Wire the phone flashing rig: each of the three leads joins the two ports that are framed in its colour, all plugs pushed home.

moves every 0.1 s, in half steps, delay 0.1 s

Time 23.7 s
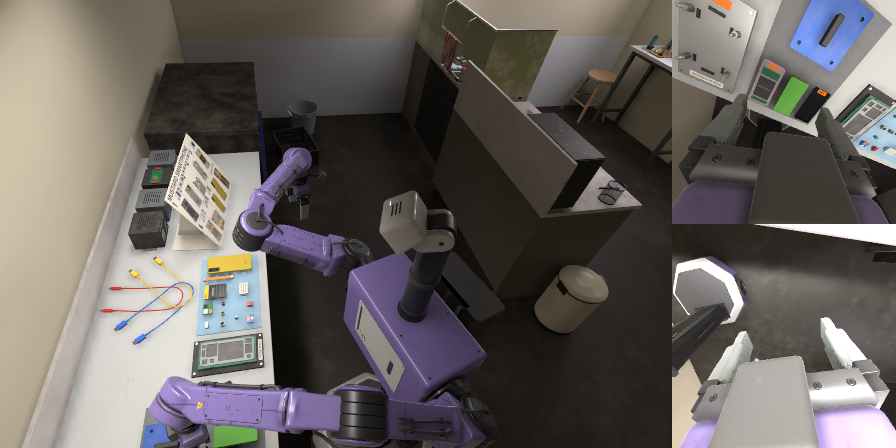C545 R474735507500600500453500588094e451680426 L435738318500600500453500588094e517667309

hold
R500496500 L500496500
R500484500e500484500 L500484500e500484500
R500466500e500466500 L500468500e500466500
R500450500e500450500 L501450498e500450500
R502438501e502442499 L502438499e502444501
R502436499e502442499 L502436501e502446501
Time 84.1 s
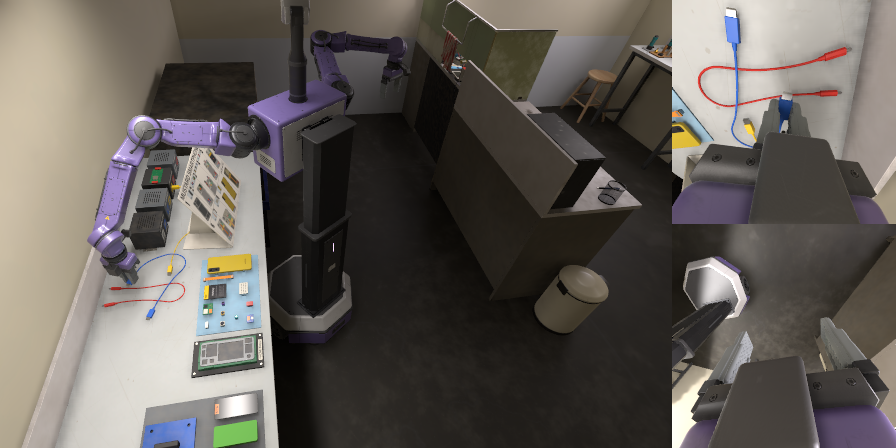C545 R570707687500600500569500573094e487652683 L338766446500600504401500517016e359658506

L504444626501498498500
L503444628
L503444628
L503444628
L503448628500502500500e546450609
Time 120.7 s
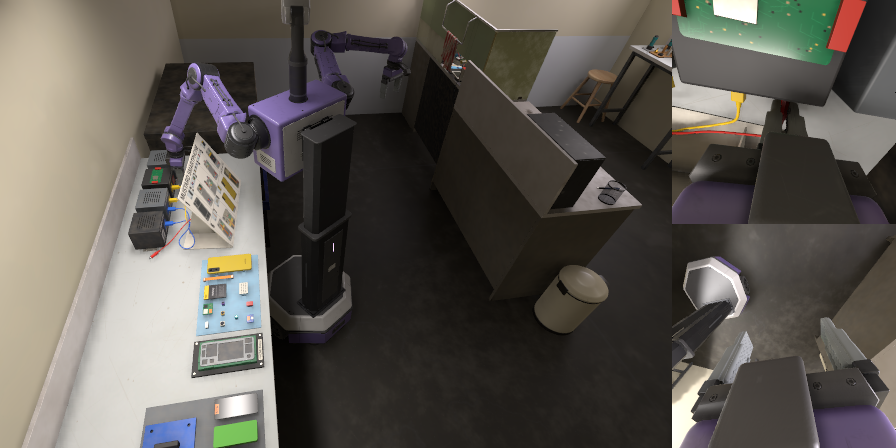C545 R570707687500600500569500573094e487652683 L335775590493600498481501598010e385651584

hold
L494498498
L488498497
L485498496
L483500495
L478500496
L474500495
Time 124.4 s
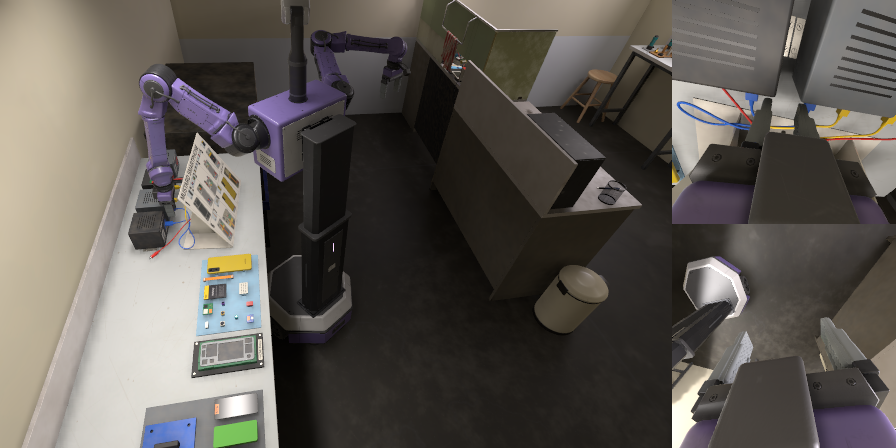C545 R570707687500600500569500573094e487652683 L345769528495600504478495597032e368633529

L524514384501496498500
L523522396501492498500
L524526409501484498500
L523522419502474499500
L519514426502464499500e511516453
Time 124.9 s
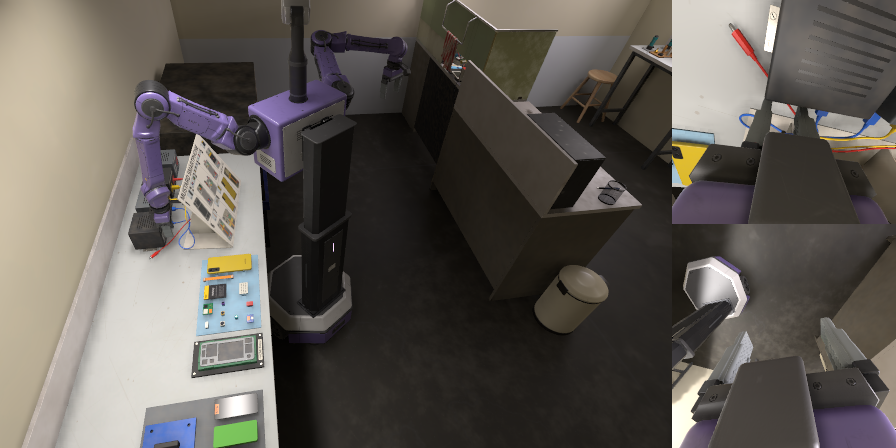C545 R570707687500600500569500573094e487652683 L350772503496600505474494596032e370636507

L513506433502458501500
L497500445502454501500
L481496457502454501500
L467496468502454499500
L460496474502454499500
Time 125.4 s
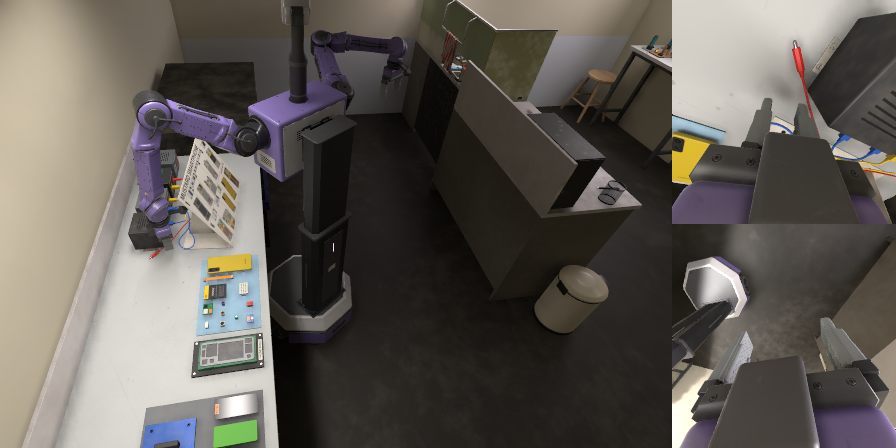C545 R571707687500600500569500573094e487652683 L351774490494600506446491584032e372638499

L454496481502454501500
L453494483502454501500
L456494486502458501500
L462496487502462501500
L471498492501472502500
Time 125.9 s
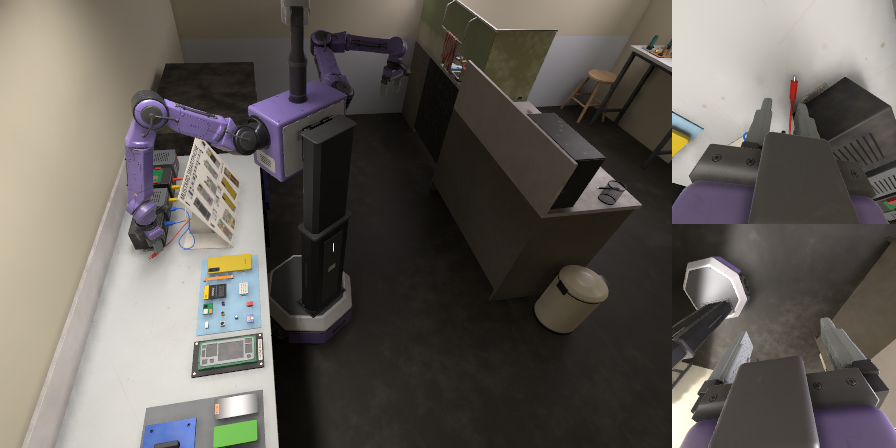C545 R570707687500600500569500573094e487652683 L342773485492600506421491561032e368640504

L481500495501480502500
L490500497
L497500497500496500500
hold
hold
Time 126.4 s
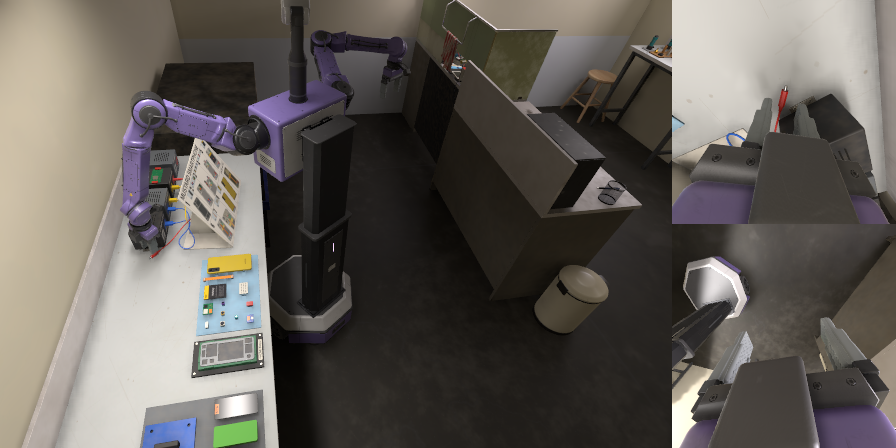C545 R570707687500600500569500573094e487652683 L338773484491599505413489549032e367642506

hold
L504502501501502498532
L512506501502502494500
L522514504501504488500
L528522504502506484500
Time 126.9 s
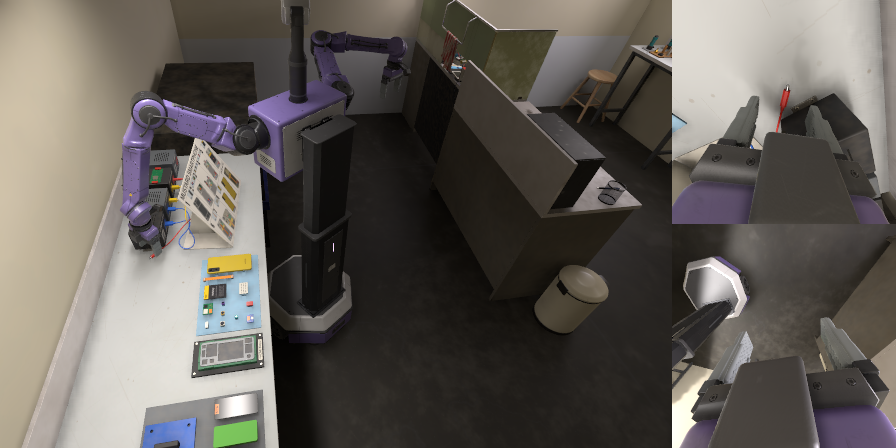C545 R570707687500600500569500573094e487652683 L339773484493600506413491549064e366642506

L526534505502506484500
L520544504501506488500
L512542501
L506536500
L500526500
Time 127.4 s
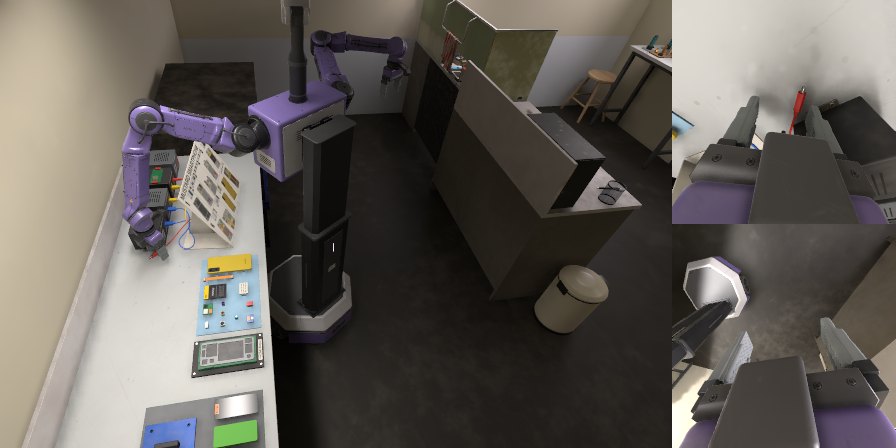C545 R570707687500600500569500573094e487652683 L343781485502600507415498553064e362649508

L500520500
L500512500
hold
hold
hold
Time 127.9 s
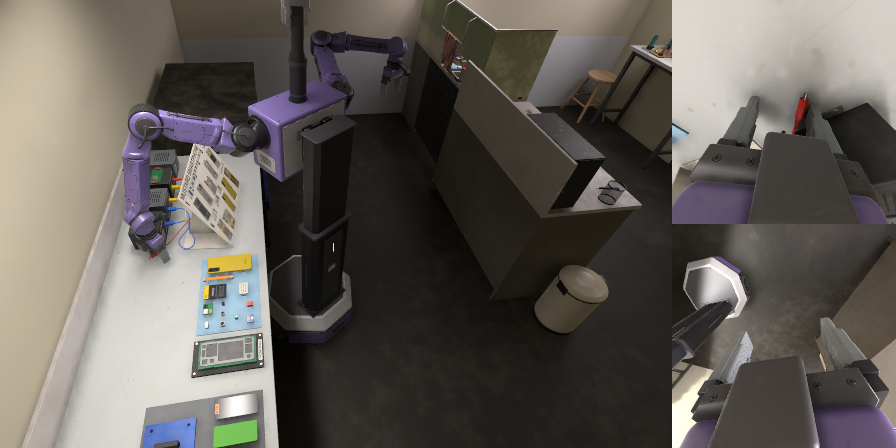C545 R570707687500600500569500573094e487652683 L343785485502600507415498553064e361652506

L500500500500500500460
L500500500500500500460
L500500500500500500460
L500500500500500500474
hold
L500498500
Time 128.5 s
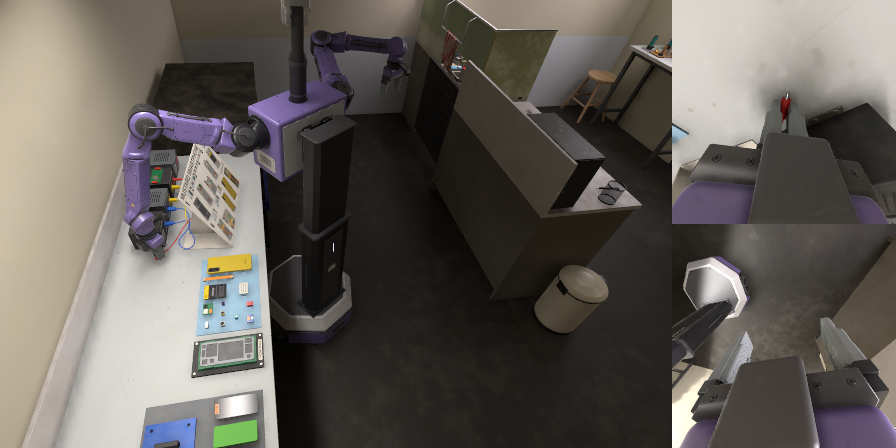C545 R570707687500600500569500573094e487652683 L343785485502600507415498553011e361652506

L500488500
L500474500501500498500
L500450500502500499500
L500434500
L500434500
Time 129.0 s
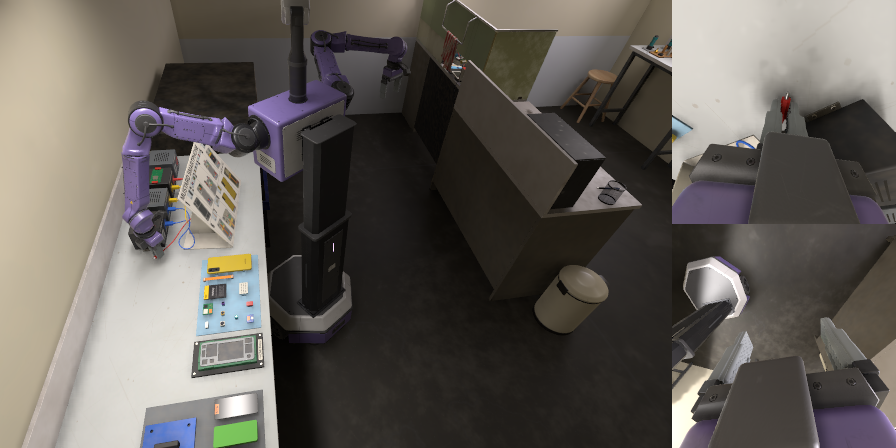C545 R570707687500600500569500573094e487652683 L343781485503600507415498553011e362649508

L500450500
L500472500
hold
hold
hold
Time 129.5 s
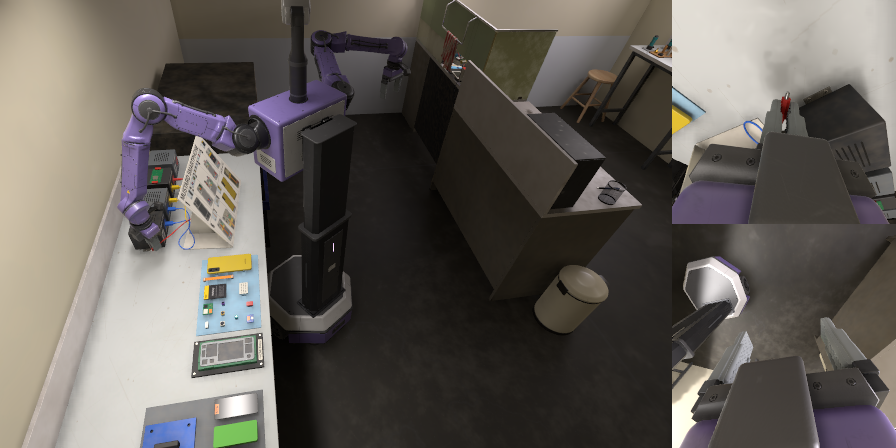C545 R571707687500600500569500573094e487652683 L343771485503600508415498553011e365642511

hold
L510498507500502500500
L520498516500504500500
L538496536498508499500
L551494554498512499500
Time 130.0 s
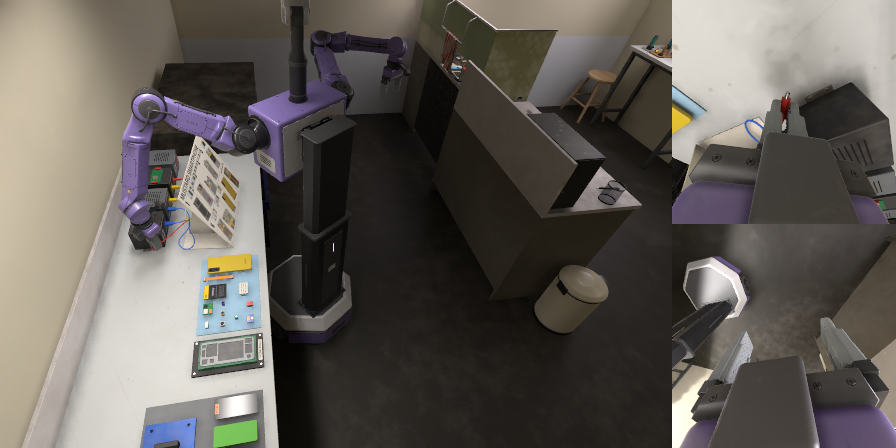C545 R570707687500600500569500573094e487652683 L345771486503600508416498554010e365641511

L550492574498516499500
L538490588500518500500
L514490604500520500500
L496492617499520502500
L485492627498520501500
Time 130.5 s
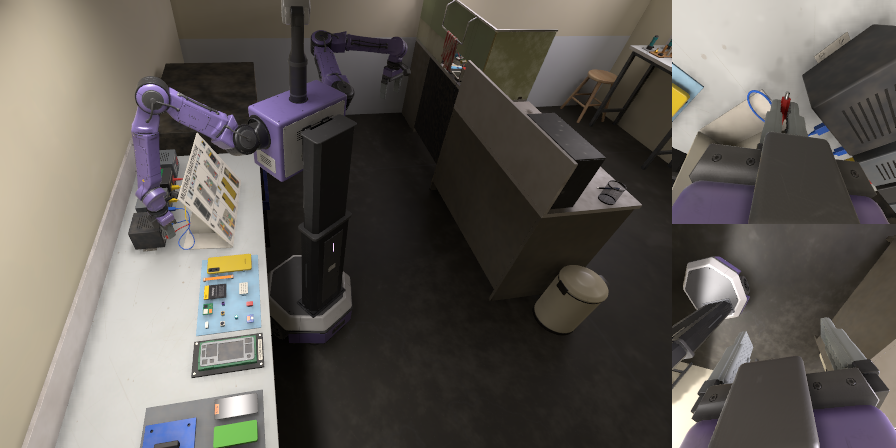C545 R571707687500600500569500573094e487652683 L353769501503600506422499563010e368635517

L480492631498520501500
L477494633498522501500e504496611
L477496633500522500500e510502613
L477498633500522500500
L478498631499520502500
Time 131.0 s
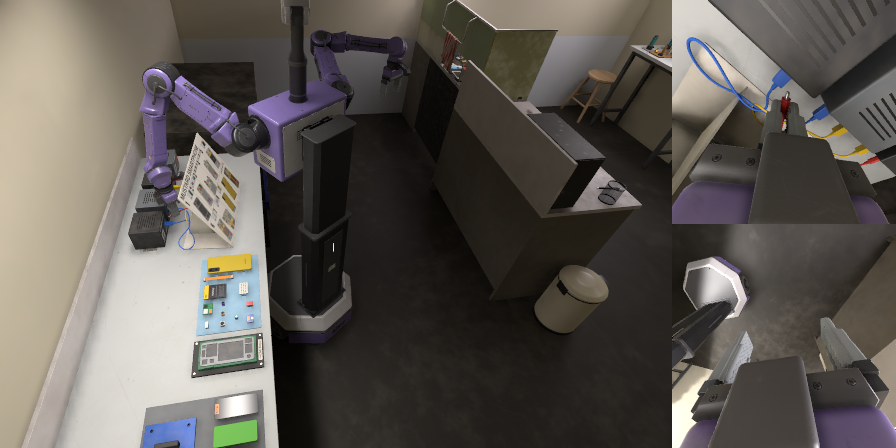C545 R570707687500600500569500573094e487652683 L349768529503600503433500574010e369633539

L477498633499520502500
L477498633499522502500
L477498633499522502500
L477498633499522502500
L478498631499522502500
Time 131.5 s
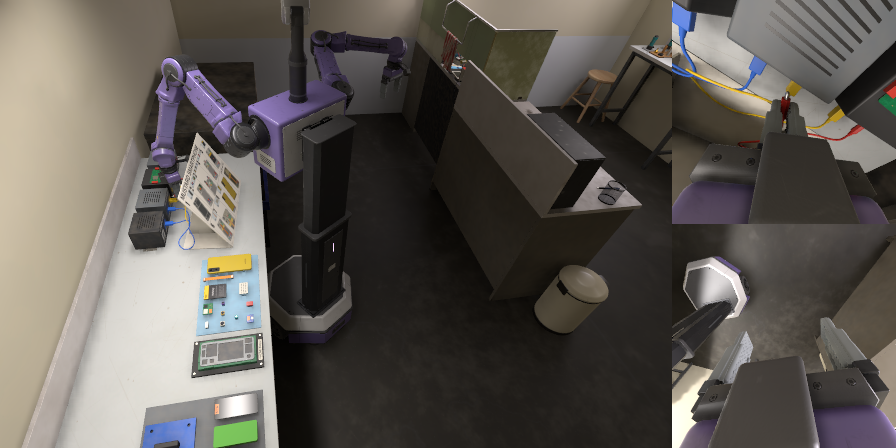C545 R570707687500600500569500573094e487652683 L343768558502600501446500584010e376636562

L478498631499520502500
L476500630499520502500
L475504632499522502500
L475510632499522502500e527552558
L478518631501522502500e516558548
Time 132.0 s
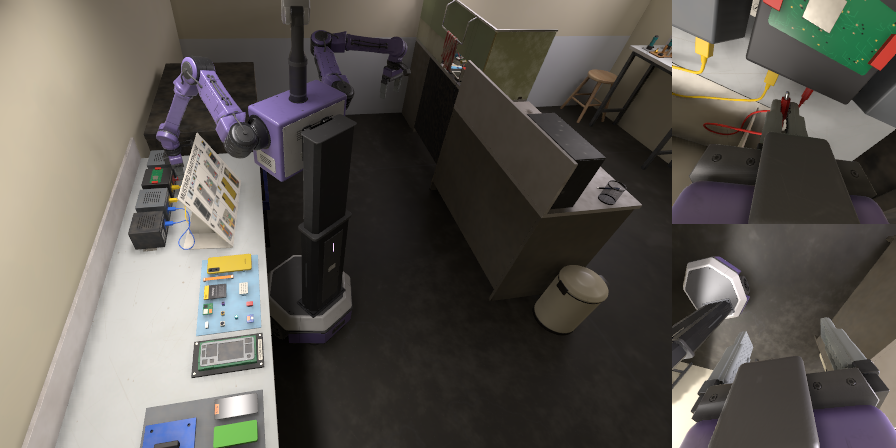C545 R570707687500600500569500573094e487652683 L338768586501600500460501591010e384643578

L478522631501522502500e502562536
L477526626501522502500e486564521
L469526616499520504500e481570515
L464524598501516504500e480574513
L467518572501512502500
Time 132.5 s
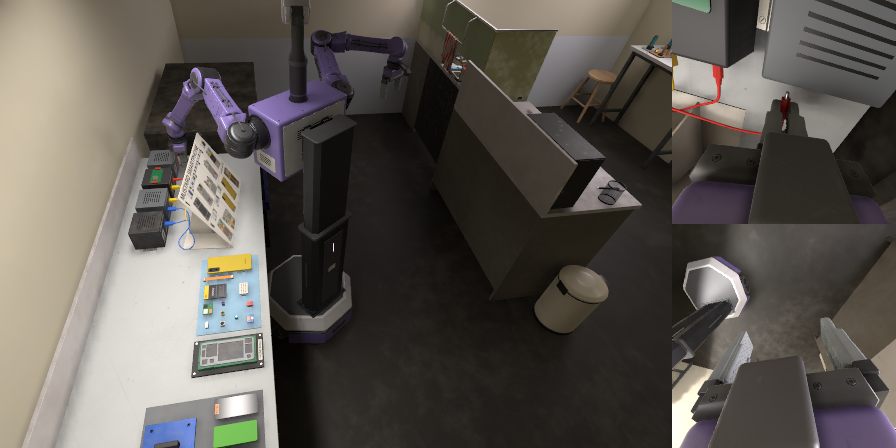C545 R571707687500600500569500573094e487652683 L333772614500600499475501597010e385657586

L474514547
L485506523
hold
L498500501
hold
